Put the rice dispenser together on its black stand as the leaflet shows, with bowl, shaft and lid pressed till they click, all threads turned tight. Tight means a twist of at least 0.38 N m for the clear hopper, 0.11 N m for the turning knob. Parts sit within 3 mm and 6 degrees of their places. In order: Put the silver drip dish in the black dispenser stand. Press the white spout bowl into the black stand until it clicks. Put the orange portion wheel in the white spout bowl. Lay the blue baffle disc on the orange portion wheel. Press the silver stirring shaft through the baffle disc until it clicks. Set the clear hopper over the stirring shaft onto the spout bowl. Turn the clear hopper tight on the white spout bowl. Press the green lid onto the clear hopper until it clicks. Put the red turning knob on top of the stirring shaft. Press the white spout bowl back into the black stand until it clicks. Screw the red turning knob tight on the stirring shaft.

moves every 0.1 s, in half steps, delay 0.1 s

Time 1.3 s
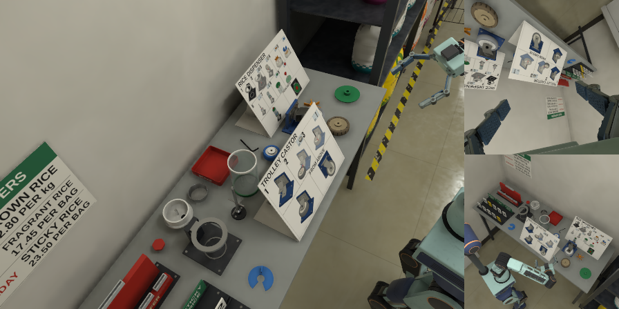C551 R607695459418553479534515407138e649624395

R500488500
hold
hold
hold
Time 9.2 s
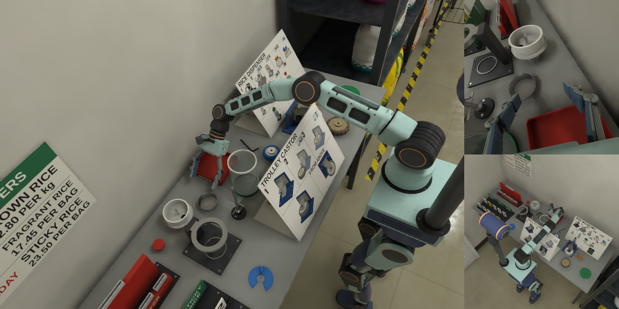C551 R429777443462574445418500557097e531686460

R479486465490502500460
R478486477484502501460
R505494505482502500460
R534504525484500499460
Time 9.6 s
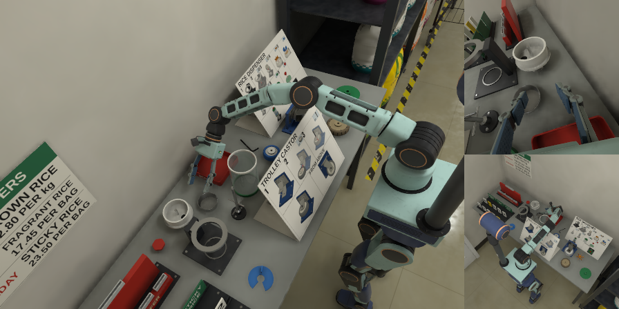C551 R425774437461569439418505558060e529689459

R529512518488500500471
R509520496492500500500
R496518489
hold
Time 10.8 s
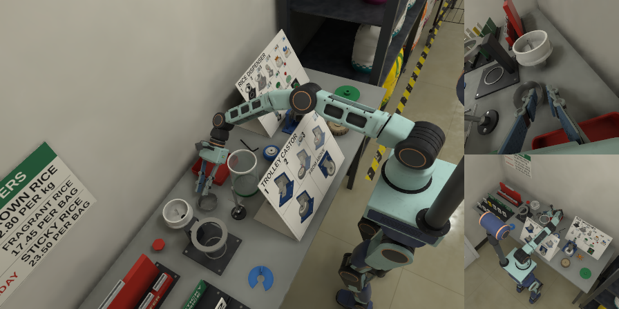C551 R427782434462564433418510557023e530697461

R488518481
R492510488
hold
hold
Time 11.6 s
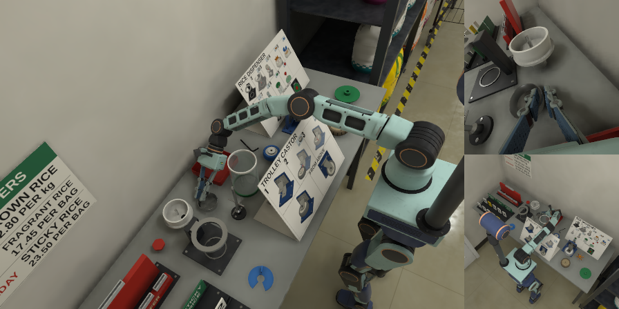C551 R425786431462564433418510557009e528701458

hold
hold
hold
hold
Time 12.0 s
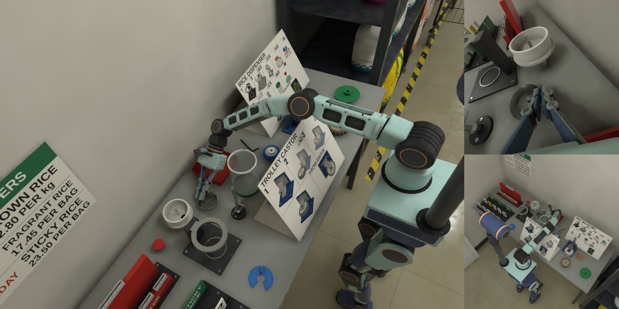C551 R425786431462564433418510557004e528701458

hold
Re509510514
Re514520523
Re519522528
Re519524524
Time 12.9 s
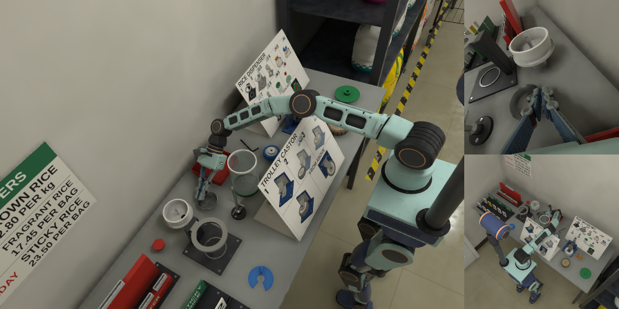C551 R425786431462564433418510557004e529703461

Re522530531
Re522532531
Re522532531
R500498500
Re524532531
Re524534531
Re524534531
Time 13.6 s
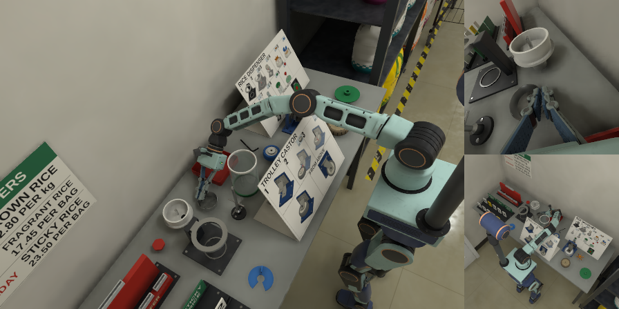C551 R425785431462564434418510557004e530703461

R500484502500504498500
R497464504503508495500e524492533
R491438502506512489500e539506549
R483420505509520484500e536512542
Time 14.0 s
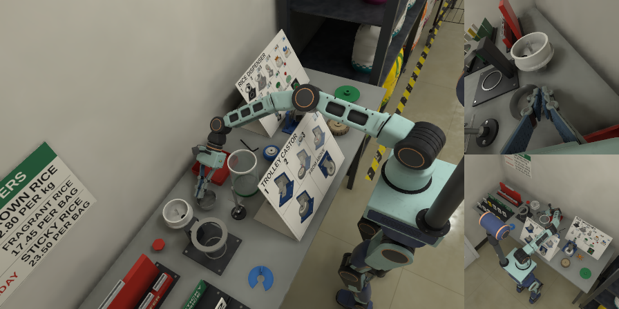C551 R425780431461567436421512560004e532701464

R482414500512526482500
R481416494512528482500
R486422481511530484500e503510507
R488426471513532486500e506524511
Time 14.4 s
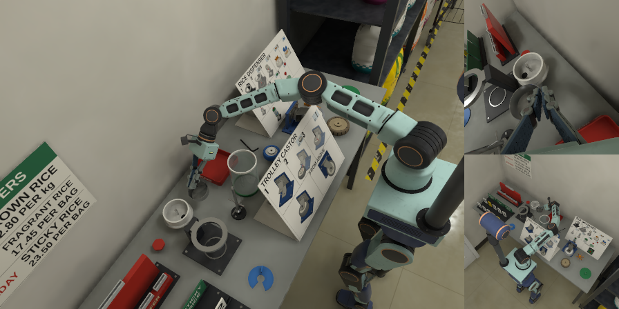C551 R421762430460577450435515575004e536693468

R485426472513540488500e506482501
R497432456512538490500e496428479
R507460438509534494500
R511466437509536496500
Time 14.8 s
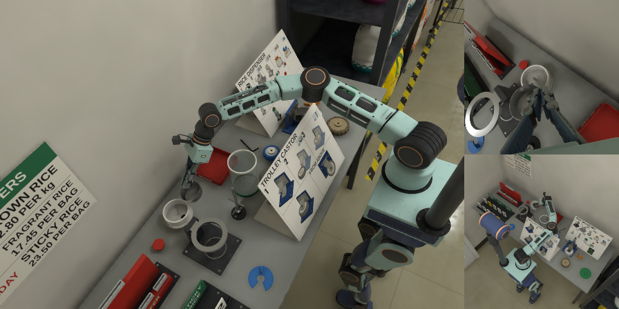C551 R419749421454584469459511590004e536689467

R515472438509536498500
R518478432506534499500
R522484431506536501500e496426440
R526488434505536503500e495432434
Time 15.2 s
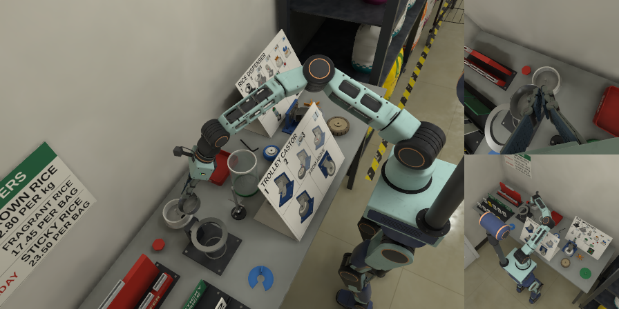C551 R423743407448585487484505599004e535670458

R528492432505536507500e494440427
R529494430504536509500e493448423
R532500431503534513500e493458423
R536504432501534515500e491468423
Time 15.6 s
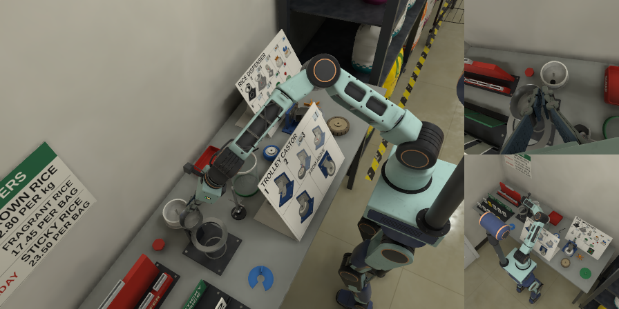C551 R428741392441581505510501599004e534657442

R543510431499534516500e489478424
R548514434500532518500e487488426
R563518443499530522500e491492433
R579518455498528522500e498492442
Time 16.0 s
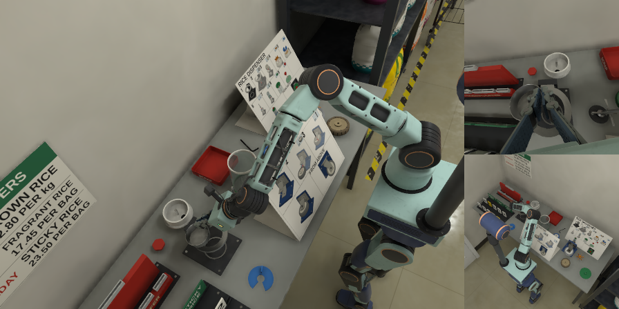C551 R438743377433572520533504594004e532651426

R596512471496522518500e506484458
R602504488498512510500e519474479
R605500503
R610502512
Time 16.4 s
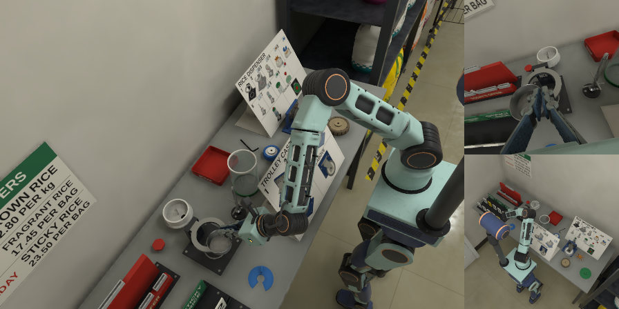C551 R459745372428563528543510590004e534647417

R603512517
R594526521500504498500
R560548518
R518566514
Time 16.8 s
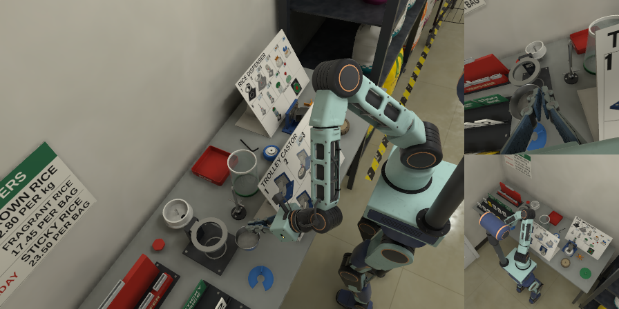C551 R480749376428563528543511589004e540641416

R486576509e449558498
R474572509e451560502
R467564510
R458556514
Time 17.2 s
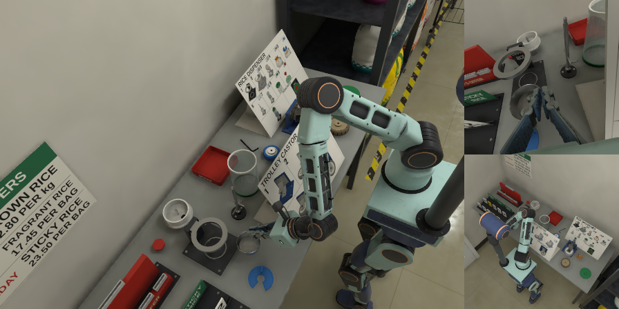C551 R476764378428564529544510589004e530652415

R456544514
R461528510
R476514507
hold
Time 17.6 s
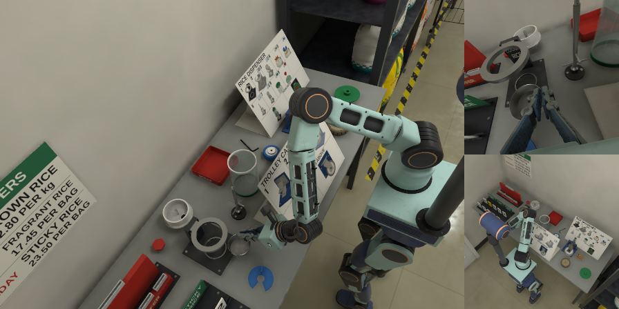C551 R468773380429564529544510589004e525660416

R498500500
hold
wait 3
R502498500
hold
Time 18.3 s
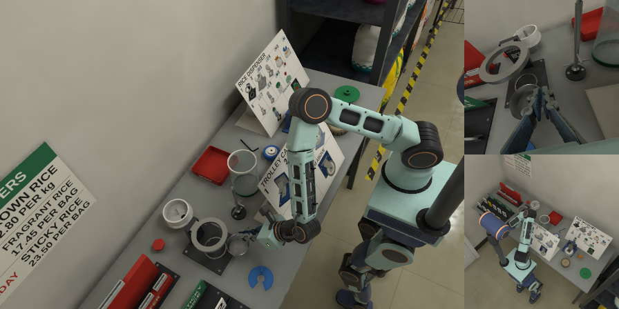C551 R467773380428564528544510589004e525661416

hold
hold
R481506502
R460510506
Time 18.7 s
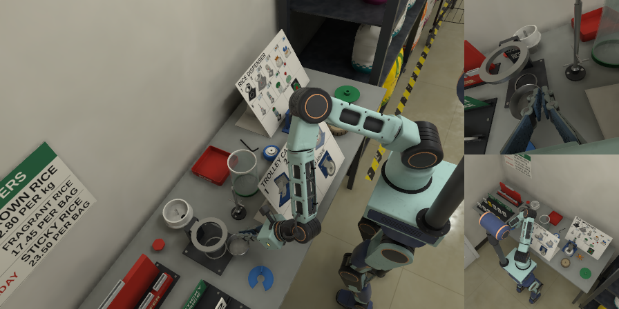C551 R467773380428564528544510589004e525661416

R447514510
R445514511
R442516513500500502500
R445516511
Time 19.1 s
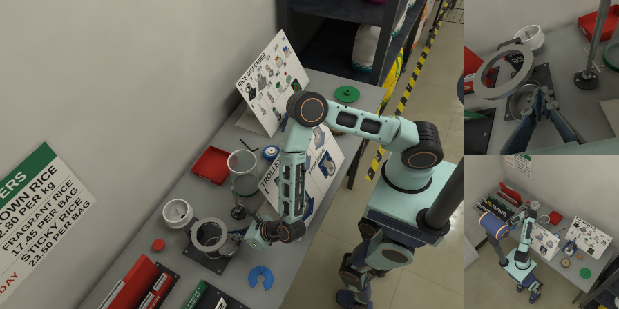C551 R455776382429564529544510589004e523665417

R453516509
R462512506
R474512505
R483514503
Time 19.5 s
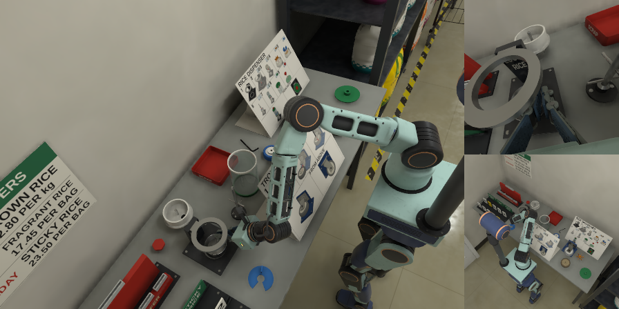C551 R446779384428563529545510589004e521669418

R492516500
R498516500
hold
R500502500
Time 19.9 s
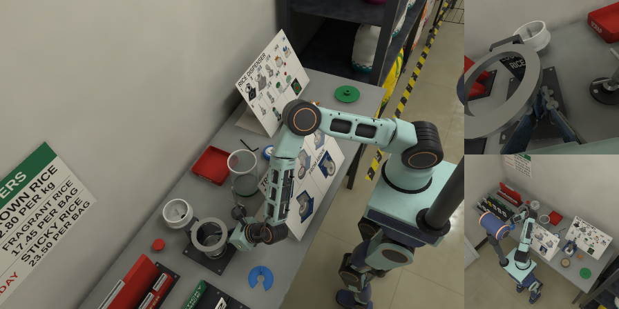C551 R444782385428563529544510589004e519673417

hold
hold
R500502500500500500510
hold
hold
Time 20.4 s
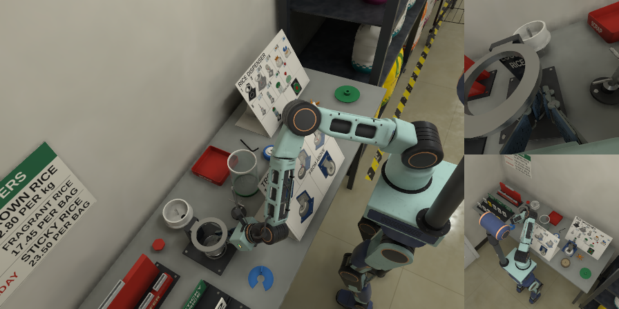C551 R444783385428563529544510589013e519673417

hold
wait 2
R516484493
R533470486
R544460483
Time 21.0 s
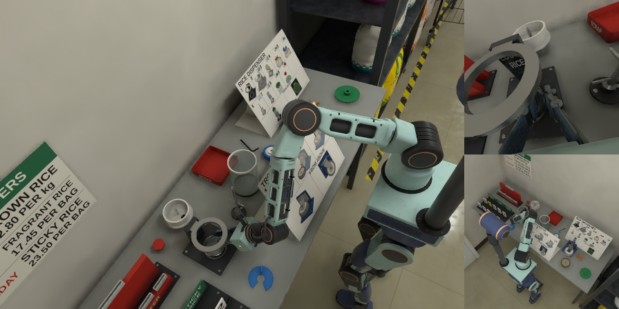C551 R445782384428563529544510589016e520672417

R549460481
R551460480502502498500
R556464475503502496540
R569482461501500496540e510482482
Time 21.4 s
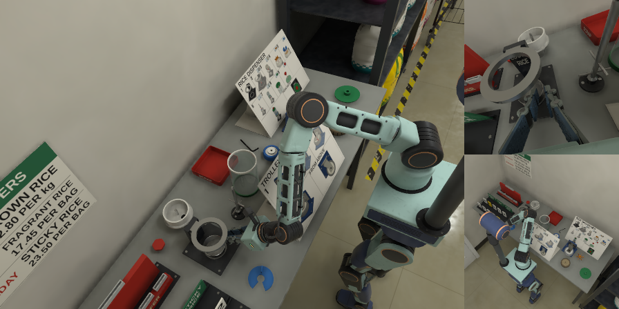C551 R456773380428563529544510589016e523663416

R577492453499500494540
R553464462502500492540
R520426480502500492540
R483410505500500492540
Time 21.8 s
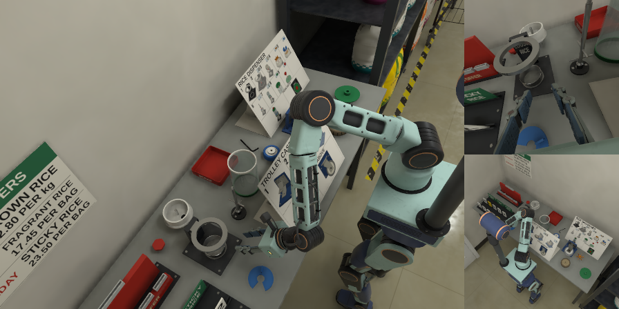C551 R470768372431566529544508589055e526658412

R452410523498500491540
R432420535498498489536e535460548
R424430540498498489500e523478546
R415444546498498491500e512494539
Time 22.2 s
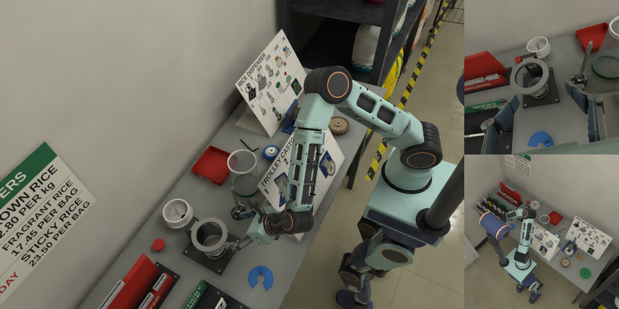C551 R462749375435571528545505589112e536646419

R411456547499498494500e499510533
R406470550499498494500
R403486554500498492500
R403506556497498493500
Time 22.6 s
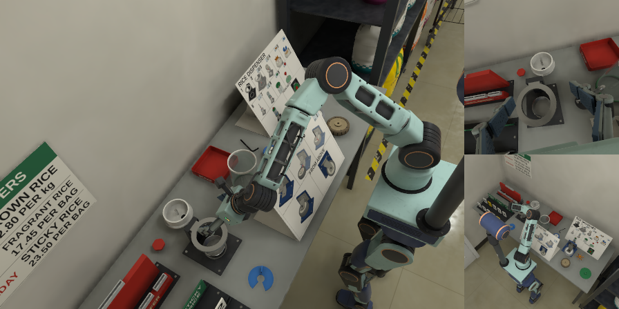C551 R443739386440576527544503590120e536647426

R408526553497498493500e462560517
R419550547499498494500e457570512
R431572539499498496500e456576505
R443584531498498498500
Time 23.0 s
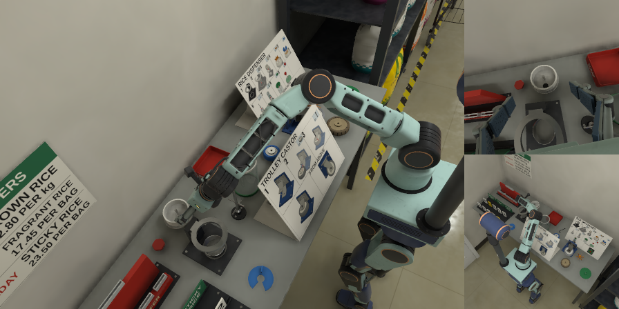C551 R424744397446580526544501590120e528660430

R456584524500498498500
R471568514500498498500
R480548508
R489524502
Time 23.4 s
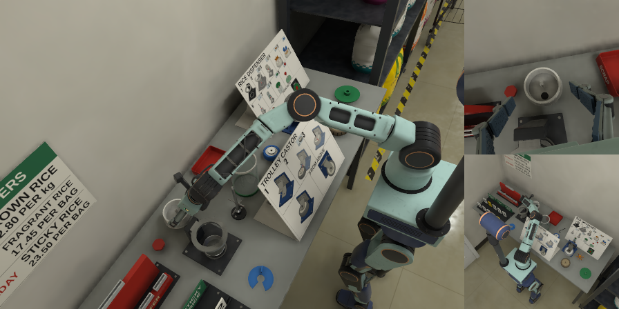C551 R413760403448582525543500590120e521674429

hold
hold
hold
R490508510
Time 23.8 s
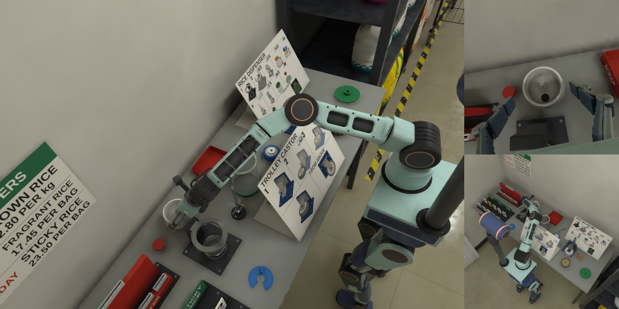C551 R412763403448582524542500591120e520677428

R480518516
R478530518
R479534512
R480530508
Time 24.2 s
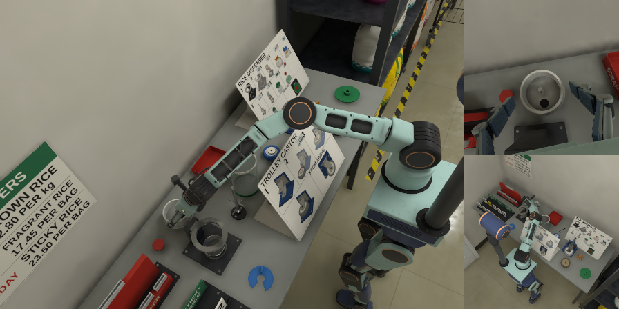C551 R409767406448582524542500591120e518681427

R484524507
R493514505
R498504502
hold
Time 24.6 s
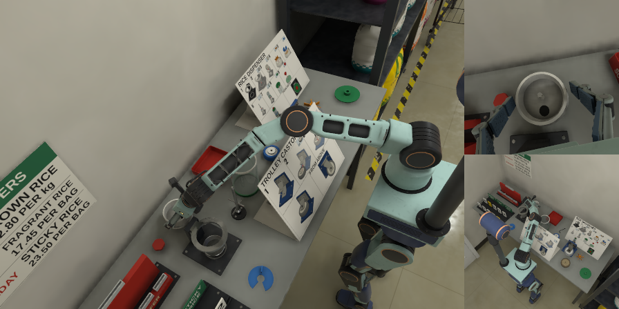C551 R405772407448582524542500591120e517686426

R500500500500500500470
hold
hold
hold
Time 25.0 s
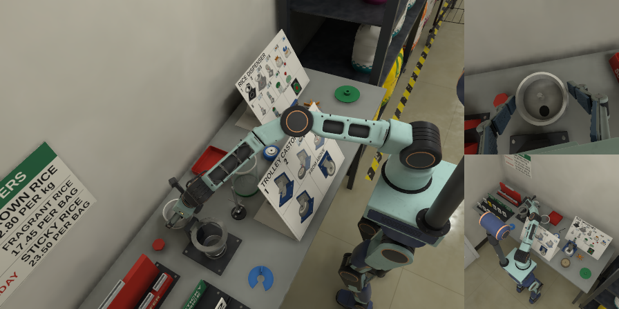C551 R405772407448582524542500591107e517686426

hold
hold
hold
hold
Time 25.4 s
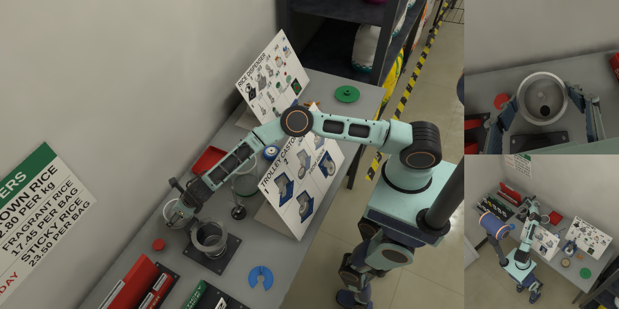C551 R405772407448582524542500591099e517686426

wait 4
R500478500500498500500e504494511
R500452500500494500500
R503422496498488500500
R508406489498484500500
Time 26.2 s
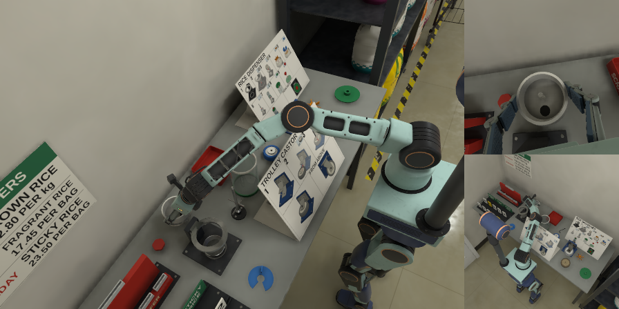C551 R405765407447582523539500592099e518684428

R516396483500480500500
R525396477500476500500e530440531
R536404464500474500500e534442532
R548414455500474500500e537442528
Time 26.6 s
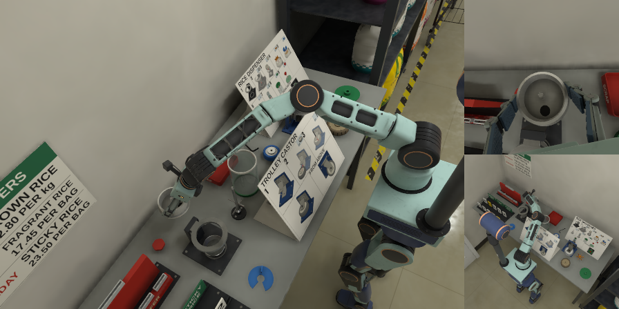C551 R410744403444582514524500597099e523671434

R561430443500474498500
R570446437500474498500
R578458430498476500500
R580470431498478500500e538456514
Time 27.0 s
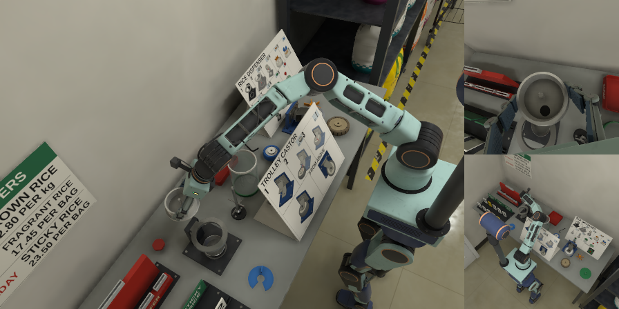C551 R423730391443582503505499600099e532658439

R577492432500480500500e529468510
R568516438500482500500e520478504
R543546462e502498500
R517564485
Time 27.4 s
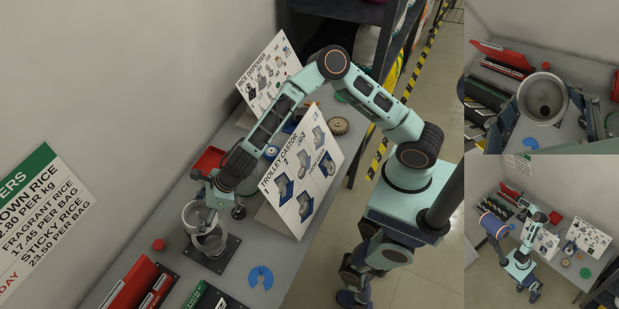C551 R439730377442581495491500600099e539650440

R500564498
R500548500
R502524500
R502506500
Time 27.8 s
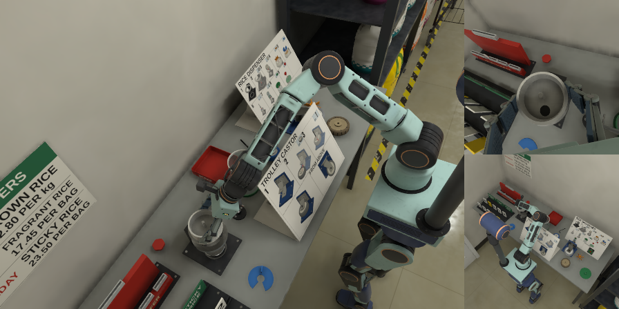C551 R439742377443582495491500600099e536653440

hold
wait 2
R502512502
R501528506
R501536504e489518504
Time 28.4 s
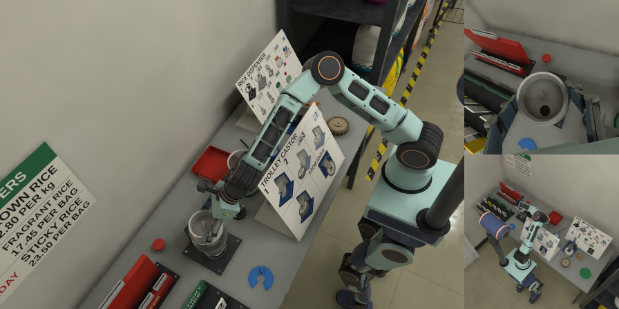C551 R440743377443582495491500600099e536653440

R502534500
R502528500
R500522500
R500518502
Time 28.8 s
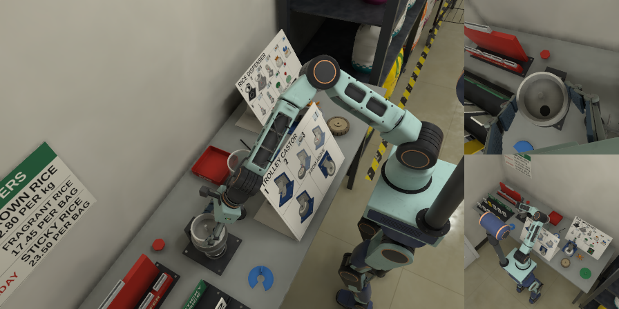C551 R440750377443582495491500600099e534656440

R500516500
R502516500500500498500
R502516502
R502524502500500498500
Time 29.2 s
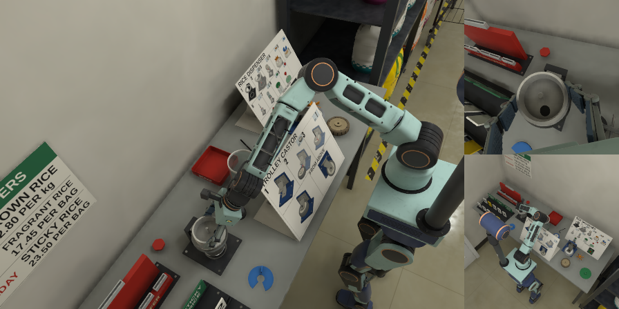C551 R440754377443582495491500600099e533658439

R504532503499500496500
R504540503
R505546503501500494500
R505548503
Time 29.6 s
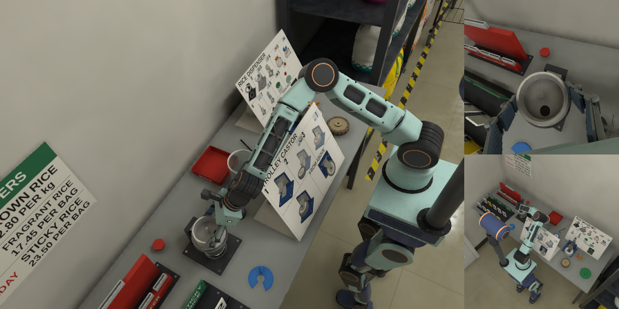C551 R440754377442582495491500600099e532658439

hold
R504544503498502491500
hold
hold
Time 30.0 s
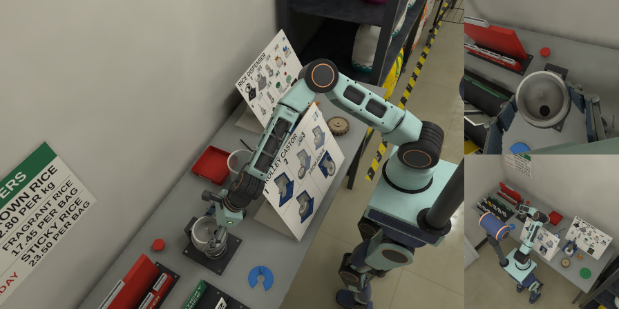C551 R440755377442581495489499599099e532658439

R502518502499502496500e497508505
R500500500500500500500e503498507
R500496500
hold
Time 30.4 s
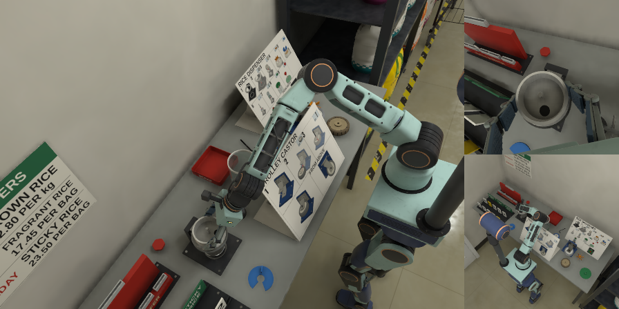C551 R440755377442582495489499599099e532658440

R500494500
hold
hold
R500496500
R500500500500500500515
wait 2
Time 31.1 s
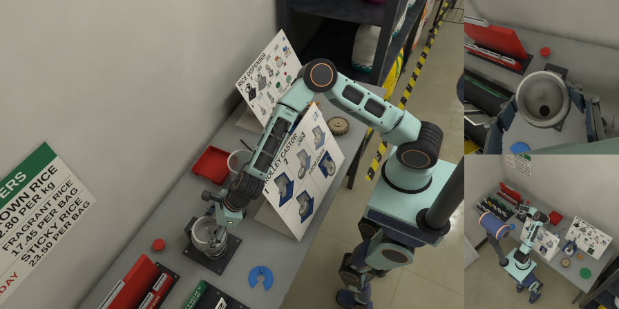C551 R440755377442582495489499599099e532658440

hold
hold
hold
hold
R514482501
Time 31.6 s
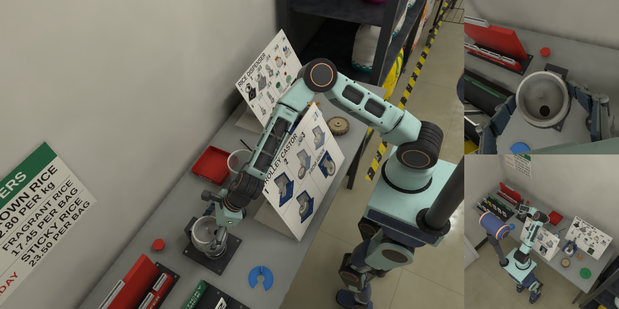C551 R440754377442582495489499599114e532658440

R526464503
R536450505
R538446512
R544446534e558454528
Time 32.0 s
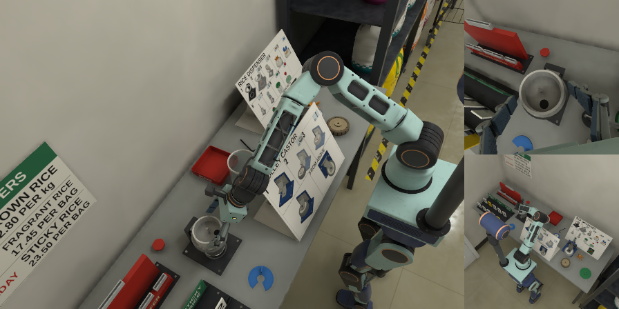C551 R445748378442581495489499599114e537652441

R549450559500500500460e571454541
R551454580500504500460e581454543
R551458590500510498460e584454538
R550464594500514498460e586458530
